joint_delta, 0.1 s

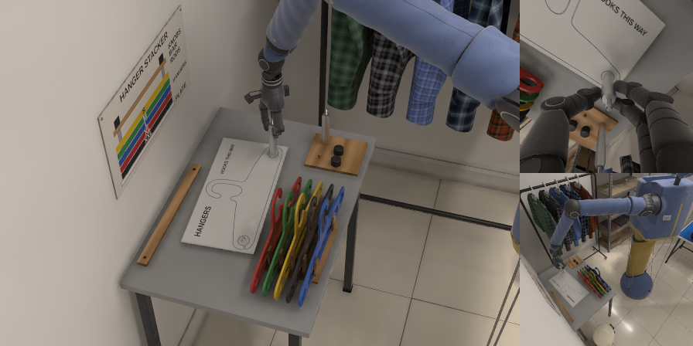R joints -31 103 -76 75 19 25 -144, 35 -1065 897, 0 1 -100, -42 -91 0, 14, tips 0 -19 176, 15 21 178, -15 15 178. Torso joints 925. Base. Camera 1211 302 2504, -45 -55 -71, -75 66 -3

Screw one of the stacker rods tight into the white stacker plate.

R550499475503469502736486t500517493i500488496m500490496 B500500500
